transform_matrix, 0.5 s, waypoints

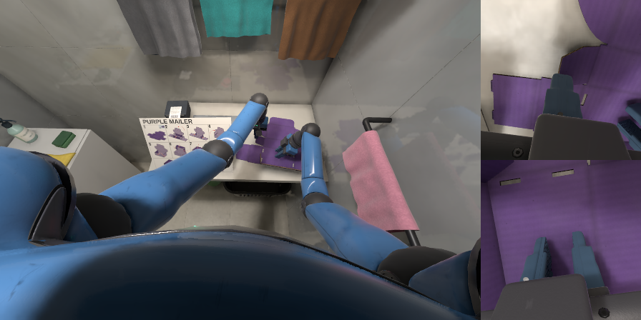R 579 -114 19, 1 42 -91, 100 -1 1, 25. L 645 10 61, 0 -3 -100, -3 -100 3, 0. Base. Camera 90 10 802, 47 7 -88, 15 -99 0
right matrix: 0.005 1.000 0.015 0.579 0.905 -0.011 0.424 -0.114 0.424 0.012 -0.905 0.019; gripper: 0.025
left matrix: 1.000 -0.025 -0.001 0.645 -0.025 -0.999 -0.035 0.010 0.000 0.035 -0.999 0.061; gripper: 0.000
base: 0.000 0.000 0.000

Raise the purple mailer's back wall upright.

right matrix: 0.006 1.000 0.003 0.575 0.906 -0.007 0.423 -0.115 0.423 0.000 -0.906 0.013; gripper: 0.026
left matrix: 0.993 -0.044 0.110 0.641 -0.055 -0.993 0.100 0.042 0.104 -0.105 -0.989 0.014
base: 0.000 0.000 0.001
